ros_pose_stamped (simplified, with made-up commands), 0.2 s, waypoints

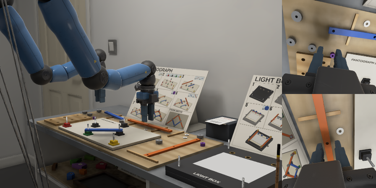R 584 -118 887, 0 0 -100, -100 -1 0, 28. L 555 217 933, 0 0 -100, -1 -100 0, 28. Base. Camera -429 -1256 1248, 64 75 -16, 76 -65 -1
right_pose: {position: {x: 0.5839, y: -0.1181, z: 0.8869}, orientation: {x: 0.711, y: -0.703, z: -0.001, w: 0.001}}
right_gripper: {position: 0.0277}
left_pose: {position: {x: 0.5551, y: 0.2165, z: 0.9326}, orientation: {x: 1.000, y: -0.005, z: -0.001, w: 0.001}}
left_gripper: {position: 0.0277}
base: {forward: 0.0000, left: 0.0000, turn_left: 0.000}

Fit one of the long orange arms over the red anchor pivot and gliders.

right_pose: {position: {x: 0.5883, y: -0.1180, z: 0.8876}, orientation: {x: 0.705, y: -0.709, z: -0.001, w: 0.001}}
left_pose: {position: {x: 0.5544, y: 0.2165, z: 0.9332}, orientation: {x: 1.000, y: -0.005, z: 0.000, w: 0.001}}
